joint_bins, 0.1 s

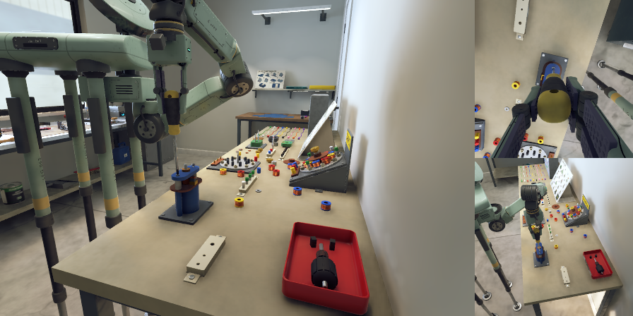R joints 9 116 56 99 56 115 -27, 378 -359 289, 1 -1 -100, -99 12 -1, 31. Torso joints 617. Base. Camera 509 -975 331, 3 96 -26, 100 -3 1

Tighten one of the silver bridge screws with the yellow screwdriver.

128 128 128 128 128 128 174 46 128 128 128 128
